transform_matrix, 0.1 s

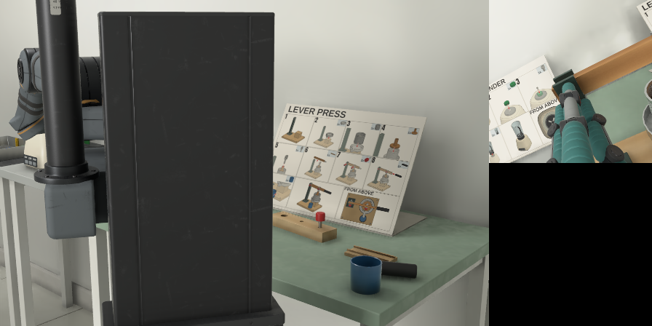R 753 26 258, 56 -83 0, -80 -54 26, 20. Base. Camera -956 133 484, 95 -24 -22, -24 -97 0
matrix: 0.216 -0.799 0.562 0.753 0.143 -0.543 -0.827 0.026 0.966 0.259 -0.003 0.258; gripper: 0.020
base: 0.000 0.000 0.000

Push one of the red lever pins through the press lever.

matrix: 0.216 -0.799 0.562 0.756 0.143 -0.543 -0.827 0.021 0.966 0.259 -0.003 0.258; gripper: 0.012
